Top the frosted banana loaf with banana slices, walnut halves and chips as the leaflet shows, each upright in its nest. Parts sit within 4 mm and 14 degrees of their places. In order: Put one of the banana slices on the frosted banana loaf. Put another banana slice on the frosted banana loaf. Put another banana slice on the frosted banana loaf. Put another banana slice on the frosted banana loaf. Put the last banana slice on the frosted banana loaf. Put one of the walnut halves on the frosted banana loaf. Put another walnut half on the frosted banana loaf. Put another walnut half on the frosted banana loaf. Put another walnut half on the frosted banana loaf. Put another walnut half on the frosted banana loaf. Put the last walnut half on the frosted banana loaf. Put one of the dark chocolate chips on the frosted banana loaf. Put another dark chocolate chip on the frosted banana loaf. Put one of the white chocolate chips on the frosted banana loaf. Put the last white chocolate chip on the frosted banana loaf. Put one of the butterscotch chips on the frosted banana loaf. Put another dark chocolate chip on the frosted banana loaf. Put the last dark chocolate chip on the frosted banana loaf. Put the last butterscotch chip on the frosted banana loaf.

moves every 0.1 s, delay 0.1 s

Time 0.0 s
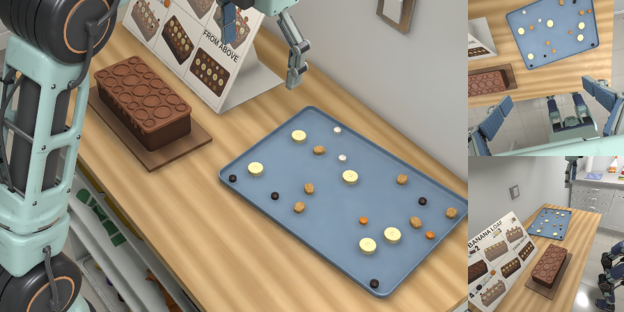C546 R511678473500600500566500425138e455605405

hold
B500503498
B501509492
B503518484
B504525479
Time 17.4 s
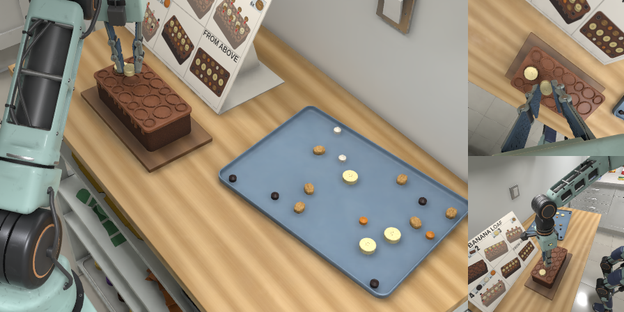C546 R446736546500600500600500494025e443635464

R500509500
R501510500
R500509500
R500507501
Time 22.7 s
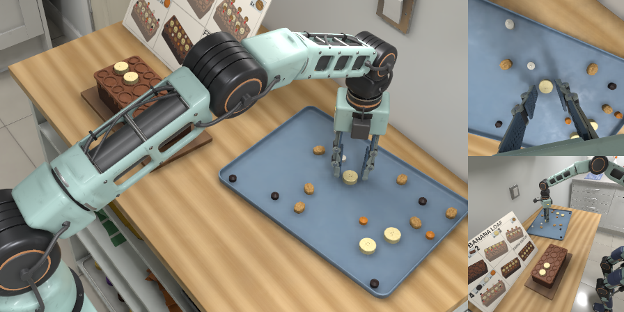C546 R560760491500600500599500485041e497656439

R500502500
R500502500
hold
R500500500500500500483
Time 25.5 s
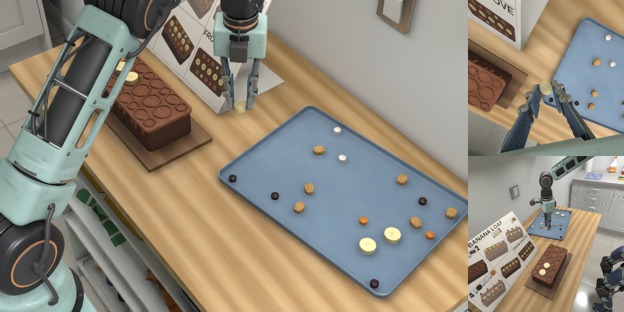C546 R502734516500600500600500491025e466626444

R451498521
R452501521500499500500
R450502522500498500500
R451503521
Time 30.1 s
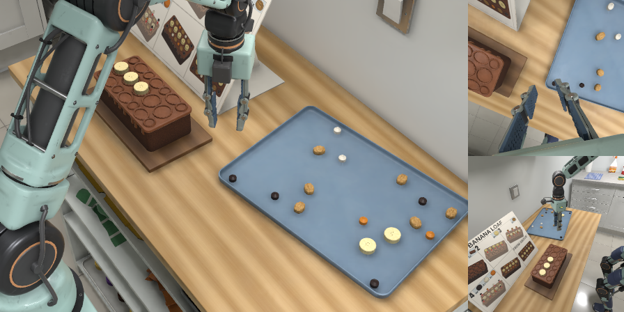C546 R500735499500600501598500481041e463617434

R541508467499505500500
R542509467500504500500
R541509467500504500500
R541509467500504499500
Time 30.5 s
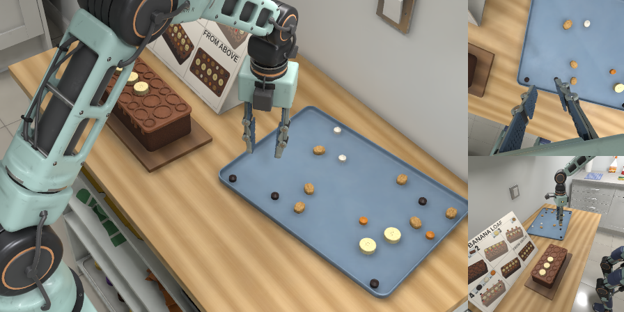C546 R518738485500600500597500475041e470619429

R541509468500504499500
R540510468500504500500
R541511467500504500500
R542511466500504499500
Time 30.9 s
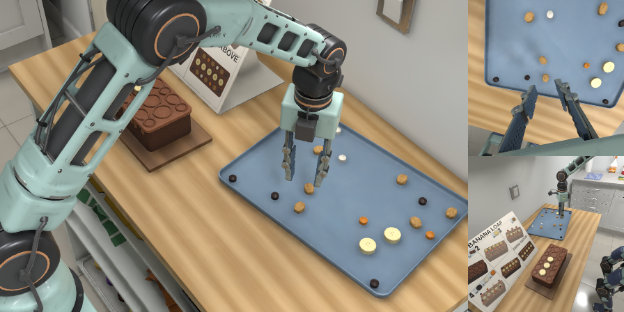C546 R536742470499600500595501469041e479622424

R541510468500504499500
R539510469499504499500
R535511472499503500500
R528512477500502500500
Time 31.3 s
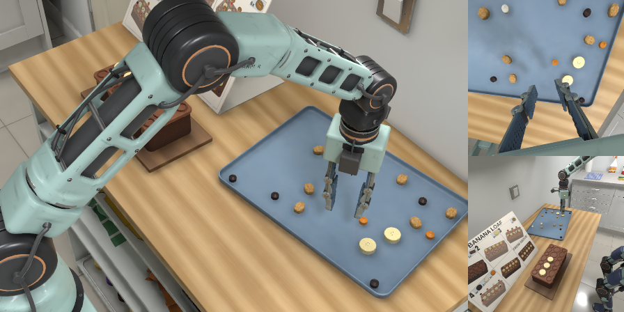C546 R553747456500600500593500463041e488629420

R520513484
R511511492500501499500
R505508497
R501505499
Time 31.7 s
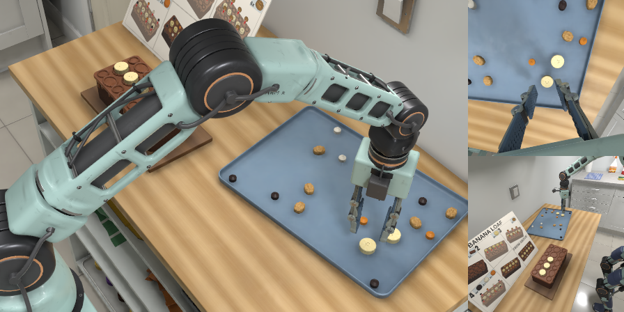C546 R562752448499600500592501461041e495635417

hold
hold
hold
R500503501
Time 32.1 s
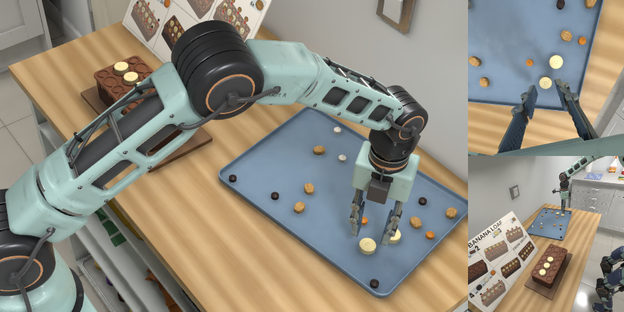C546 R563753448500600500592500461041e495636417

R500508501
R500511500
R499512500
R499512500
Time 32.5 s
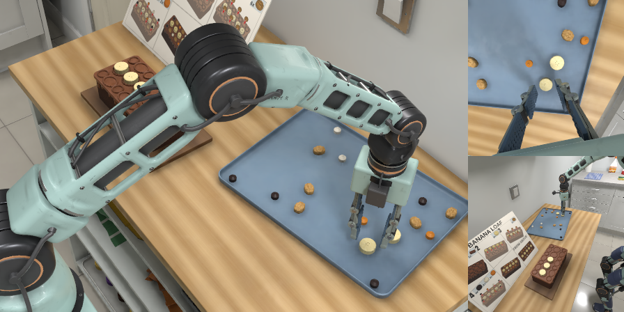C546 R563757448500600500592500461041e496637418

R500511500
R501507500
R501504500
hold
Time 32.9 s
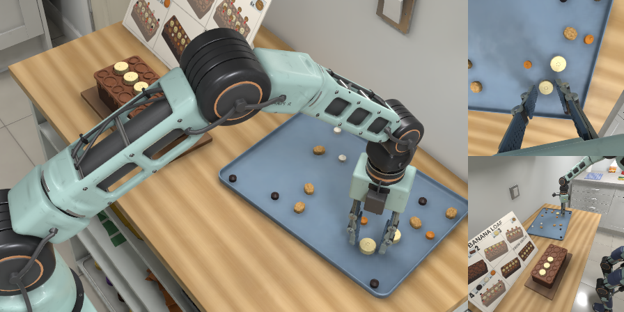C546 R563761448500600500592500461041e497639418

R500502500
R500501500500500500483
hold
hold
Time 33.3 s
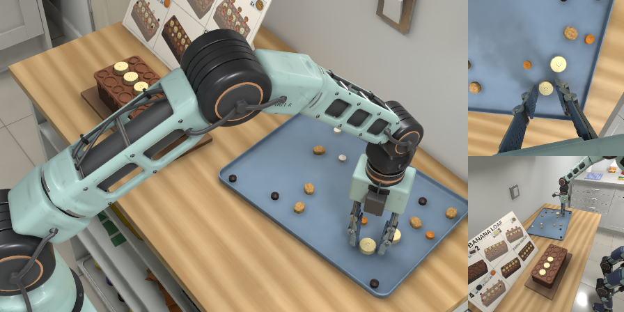C546 R563761448500600500592500461035e498640419

hold
hold
hold
R499496500
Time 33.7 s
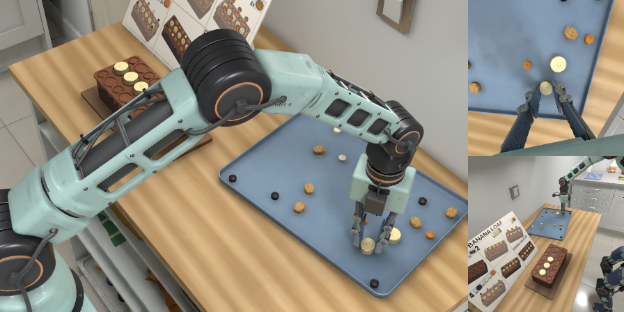C546 R563761448500600500592500461026e498640418

R499491500
R499483500
R496476503
R485475512500499500500
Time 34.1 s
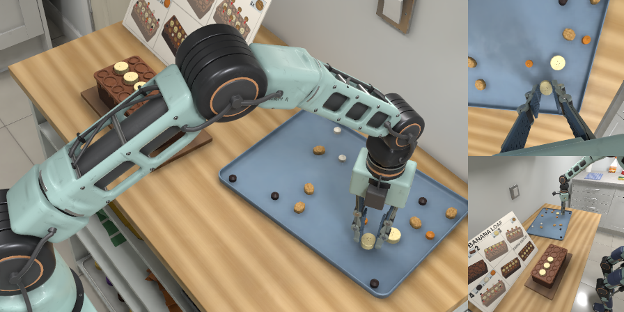C546 R562756448500600500592500461026e496637418

R473480521500498500500
R463484528500497500500
R460487531500497500500
R458488532500497501500
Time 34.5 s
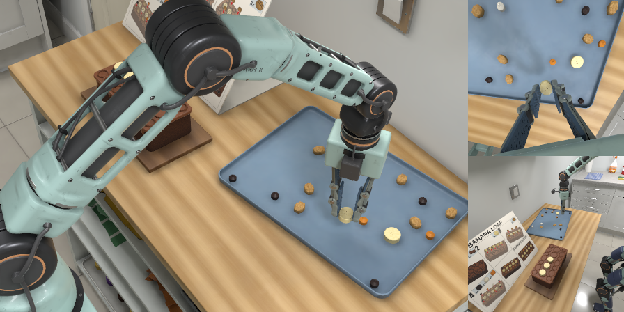C546 R550747458501600500593500464026e488629420

R458489531500497501500
R457488533500496501500
R458489532499496500500
R459490532500496500500
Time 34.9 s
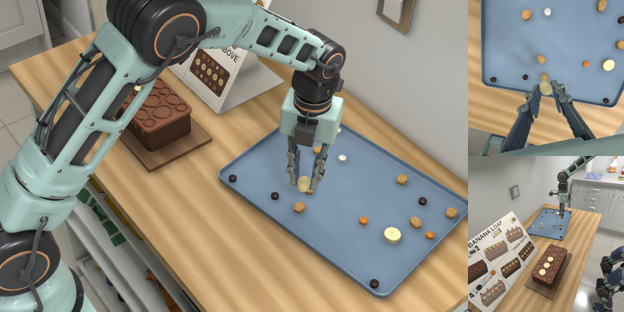C546 R531742472500600500595500469026e478622425

R459490532500496501500
R458490532500496501500
R457491533500496501500
R457491533500496501500
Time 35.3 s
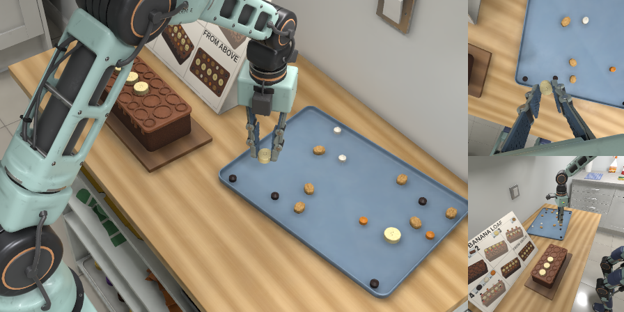C546 R513738487500600500597500475026e469618430

R458492532500496500500
R458493532500496500500
R457493533500496501500
R457493533500496501500
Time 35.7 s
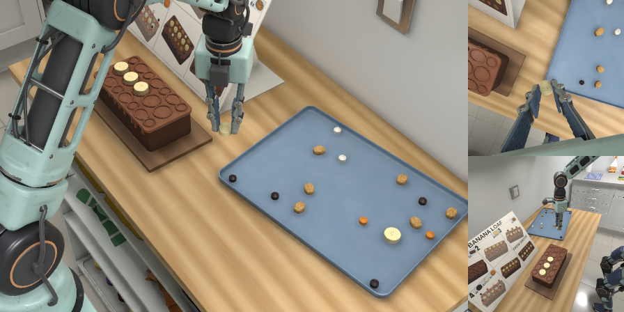C546 R495734501500600500598500481026e461617435

R457495532501496500500
R457498533501496500500
R458501532500497501500
R460502531500497501500
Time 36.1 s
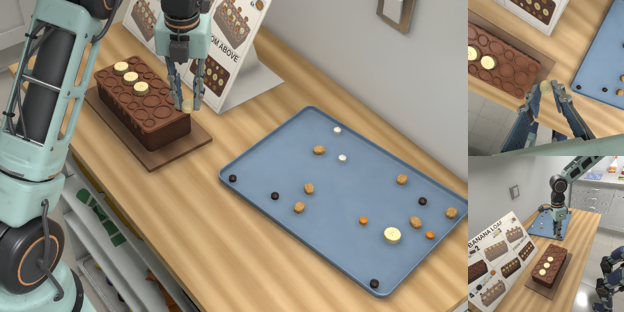C546 R476733515500600500599500486026e455618441

R463503529501497500500
R470504523501498500500
R476505518501498500500
R485505512
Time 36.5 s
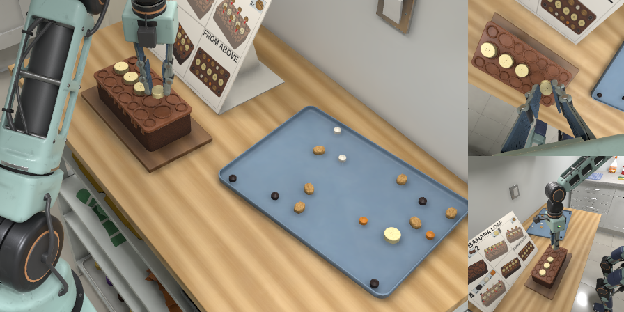C546 R461734527500600500599500490026e450622450

R491505507
hold
hold
R501500500
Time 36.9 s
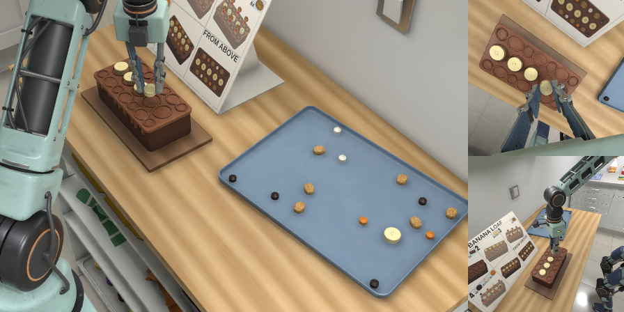C546 R458736530500600500600500491026e448624452

hold
R500501500
R500503500
R500507500
R500509500499500500500
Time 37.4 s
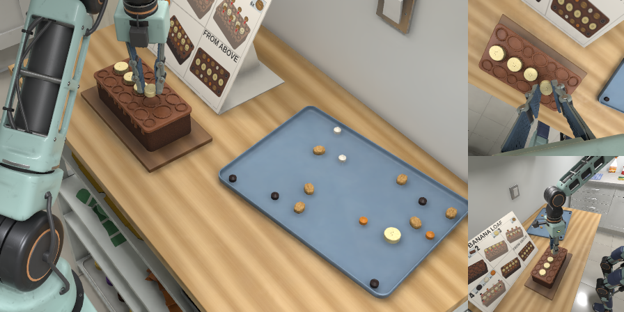C546 R458737530500600501600500491026e449624452

R500510500
R500509501
R500507500
R500505500
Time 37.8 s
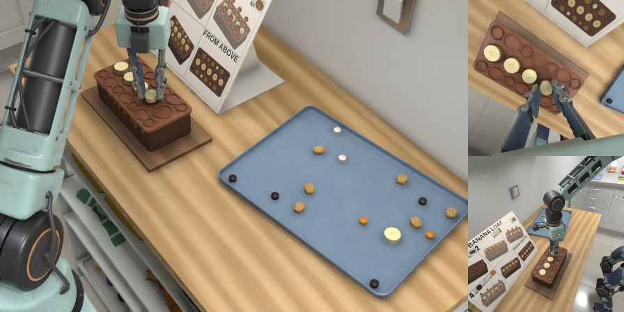C546 R458741530500600500600500491026e449626454

R500503500
hold
R500501500500500500509
hold
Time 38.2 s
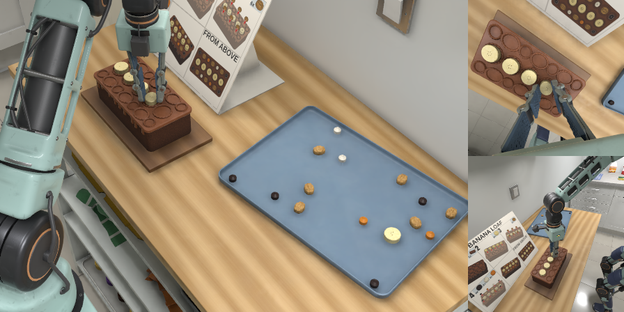C546 R458742530500600500600500491026e449627455

hold
hold
hold
hold
R500495500
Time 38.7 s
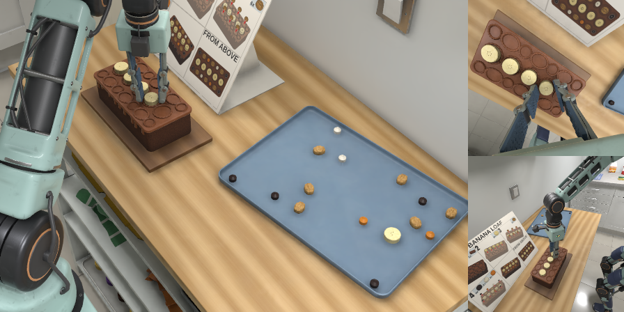C546 R458742530500600500600500491035e449627455

R501490499
R503482498
R508477495500500500507
R522482486500501500500
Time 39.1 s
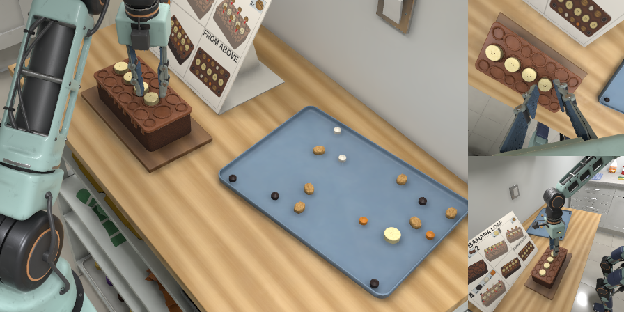C546 R459737529500600500600500491035e449625453

R535491477500503500500
R544496473500503500500
R547498471500503500500
R547500470499503500500
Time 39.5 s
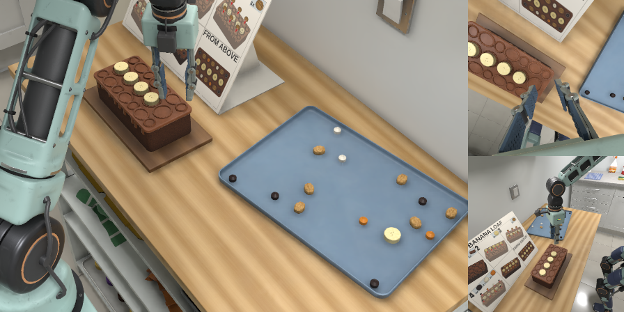C546 R475733519500600501599500487042e453620446

R547502470499503500500
R548504470500504500500
R546505471500504500500
R548506470500504500500
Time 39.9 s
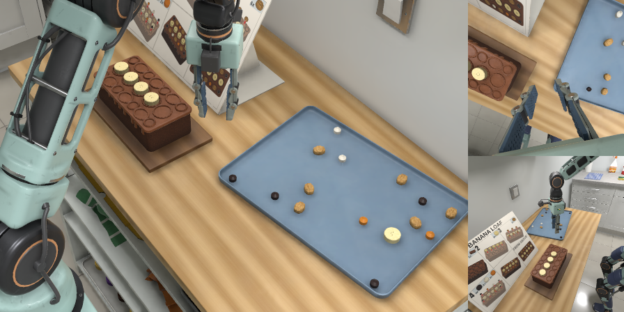C546 R495734506500600500598500482042e460618439

R546507471500504500500
R547507470499504499500
R547507470499504499500
R547508470500504500500
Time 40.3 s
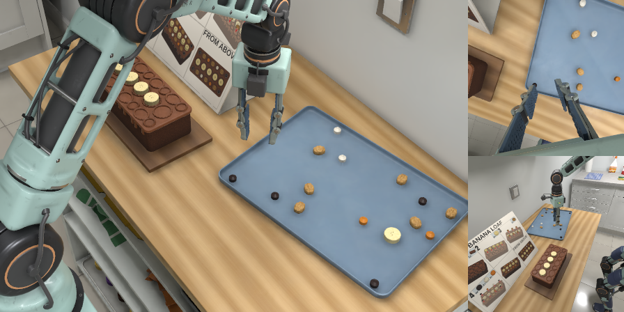C546 R515737493500600500597500476042e468620434

R547509470500504500500e525511487
R548509471500504499500e525513488
R546509471500503499500e523514490
R546510471500503500500e522515491
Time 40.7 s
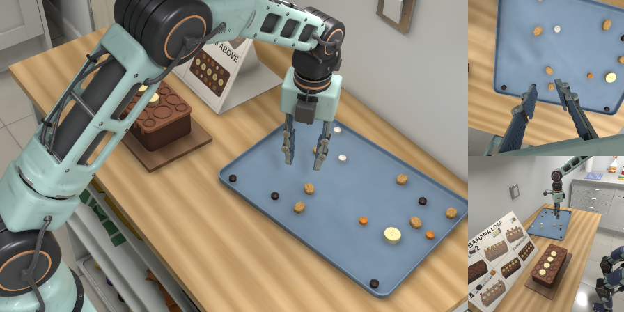C546 R536740479500600500596500470042e479625429

R548510470500504500500e524518491
R546511471500504499500
R546511471500504499500
R544510472500503499500
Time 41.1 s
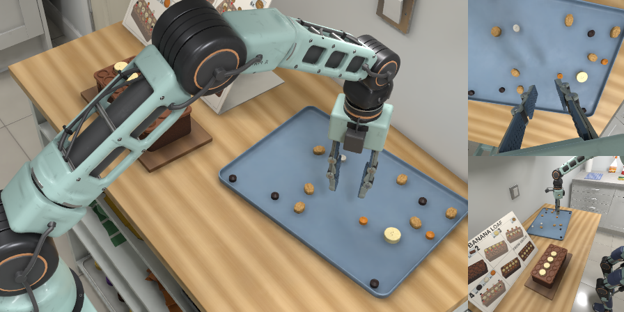C546 R556745466499600500594500465042e490633425

R541510474500502499500
R533512479500502499500
R524513485500502499500
R514512492
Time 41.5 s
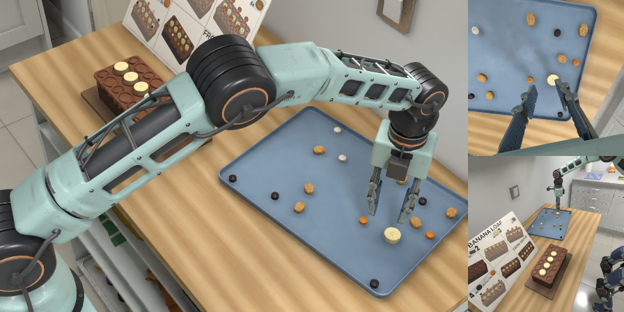C546 R572750456499600500592500462042e499643421

R506509497
R502505499
hold
hold
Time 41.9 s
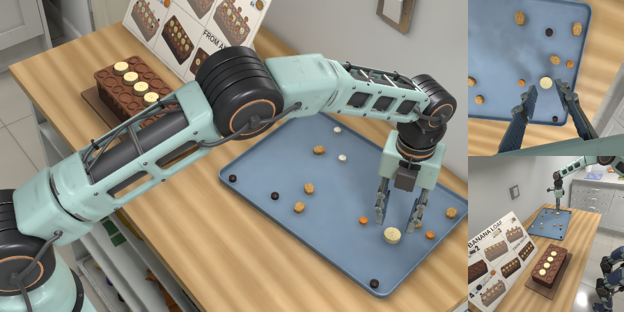C546 R575753454500600500592500461042e502648420

hold
R500504500
R500508500
R500511500
R500512501
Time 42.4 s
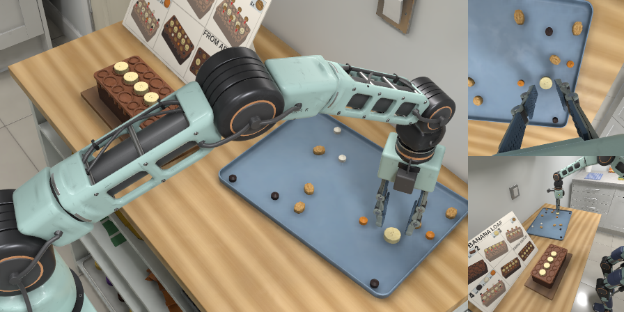C546 R575755454500600500592500461042e502648421

R500512501
R500510500
R500507499
R500504500
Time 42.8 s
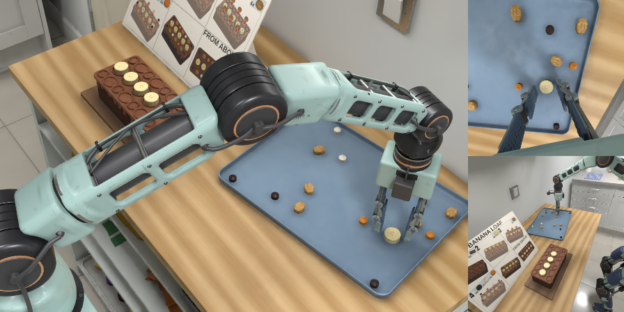C546 R575760454500600500592500461042e503651421

R501503500
hold
hold
R500500500500500500483
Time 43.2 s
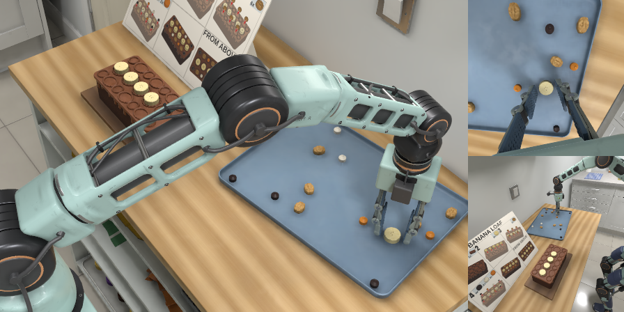C546 R575761454500600500592500461042e504651421

hold
hold
hold
hold
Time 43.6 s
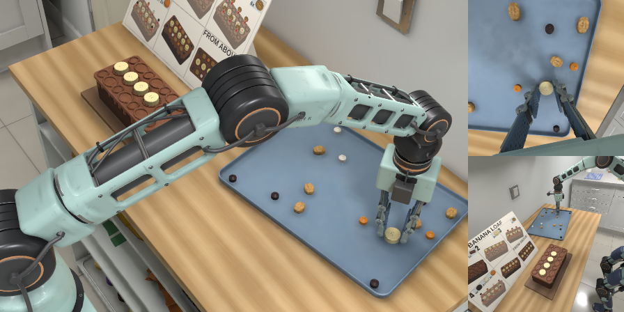C546 R575761454500600500592500461029e504652421

hold
hold
hold
R500496500
R499491500
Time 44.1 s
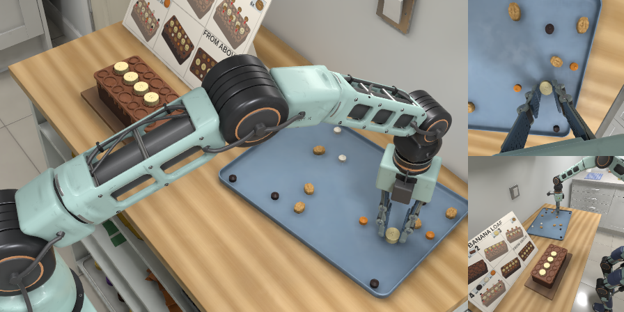C546 R575761454500600500592500461026e504652421

R499483500
R496477502
R484476509
R471480517500498501500
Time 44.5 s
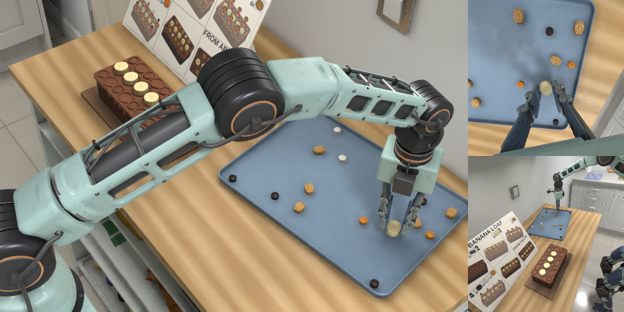C546 R574755454500600500592500461026e502647421

R462484523500497500500
R457487526500497500500
R456488526500497501500
R456489526500496501500
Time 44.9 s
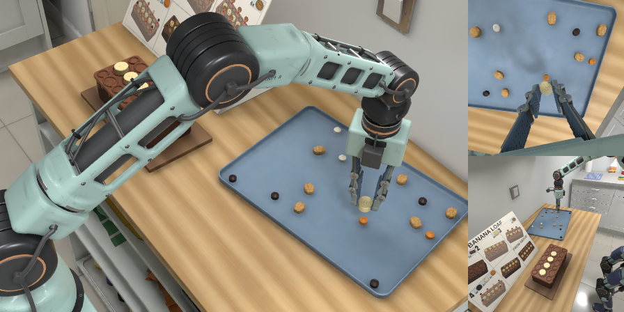C546 R559747464501600500594499465026e492635423

R456490526500496501500
R455490527500496501500
R456490526499496501500
R456490526500496500500
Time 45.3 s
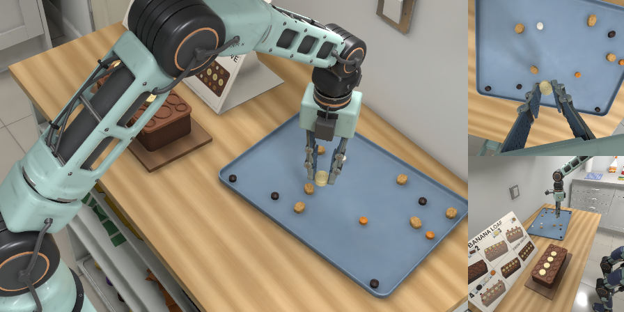C546 R540743476500600500595500470026e482626427

R454490527500496500500
R455491526500496501500
R455493527500496501500
R455493527500496501500
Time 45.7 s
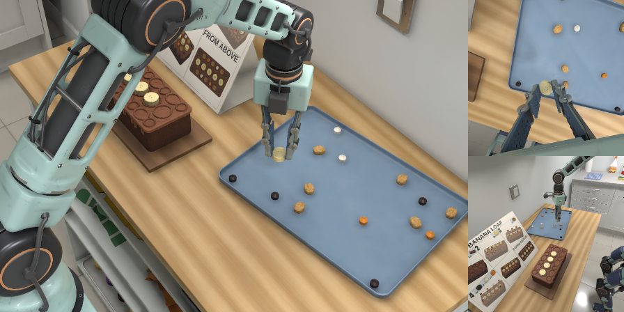C546 R520738487501600500597499476026e472621431

R454493527500496501500
R454493527500496501500
R454494527500496500500
R454494527500496500500
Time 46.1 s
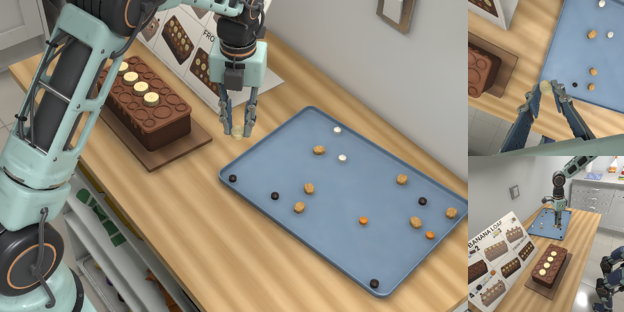C546 R500735499500600500598500482026e464618435

R454495527500496501500
R455497527500496501500
R458500525500497500500
R460502524500497500500
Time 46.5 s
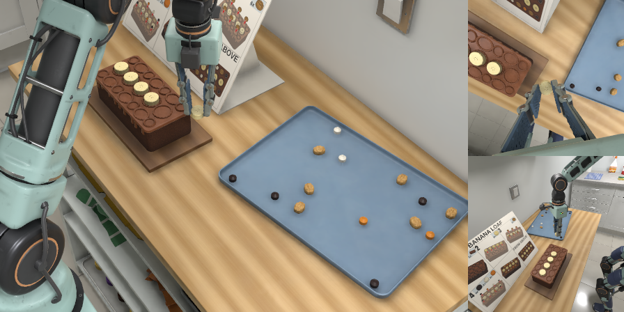C546 R481733511500600500599500488026e456618440

R468503519
R476505514501498501500
R484506510
R492505506
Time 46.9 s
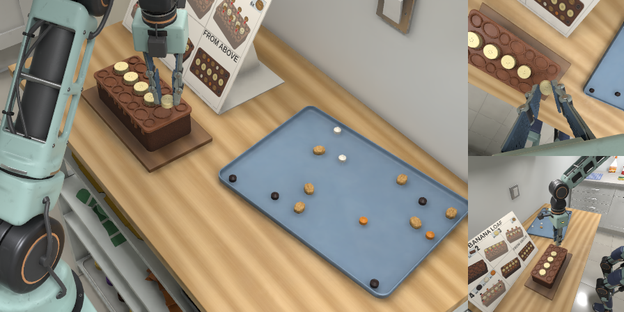C546 R466735520500600500600500491026e452620445

R497503502500500500500
hold
hold
hold
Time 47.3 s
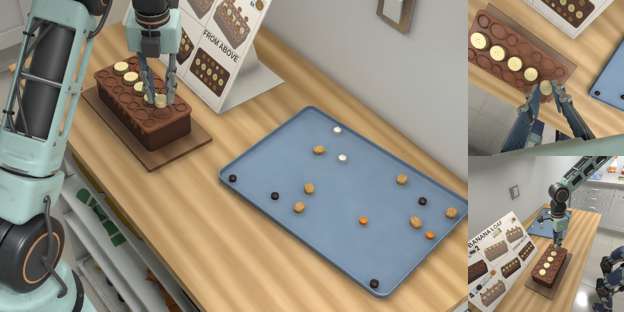C546 R464736521500600500600500492026e451621447

R500503500
R500507500
R501510500
R501510500
R500508500
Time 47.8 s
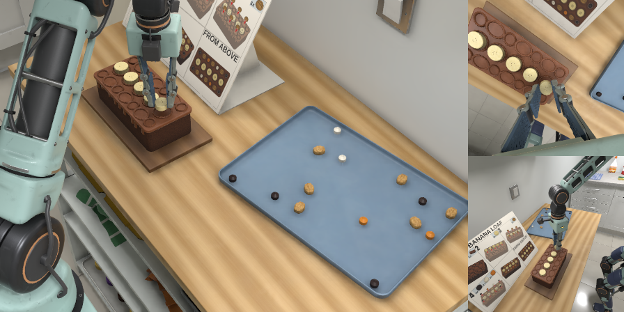C546 R464739521500600500600500492026e452622448

R499507500
R500505500
R500503500
hold
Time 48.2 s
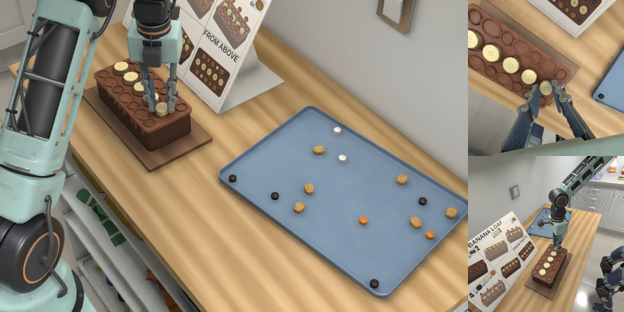C546 R464742521500600500600500492026e452623449

R500501500500500500509
hold
hold
hold
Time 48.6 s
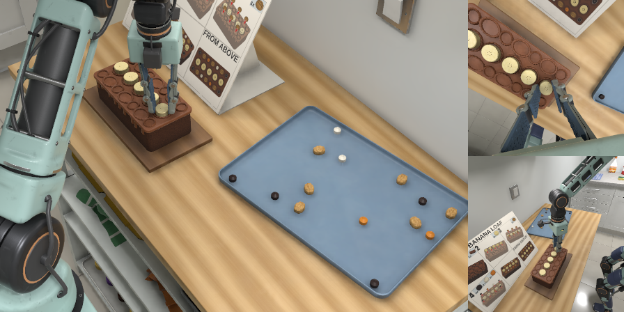C546 R464742521500600500600500492033e452623449

hold
hold
R500496500
R500491500
R502483500
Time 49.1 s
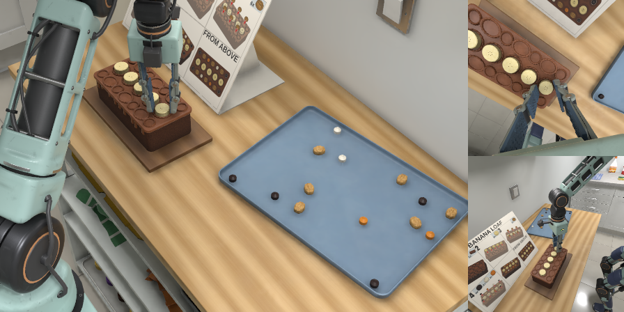C546 R464741521500600500600500492035e452623449

R507478499500499500500
R522481497500498500500
R538488495500498500500
R548494494499497500500
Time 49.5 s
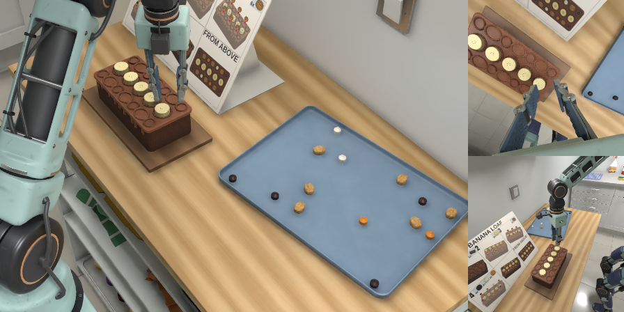C546 R471733520500600500600500494035e453620445

R552497494499496500500
R553501494500496500500
R553505493500496500500
R552510493500495499500
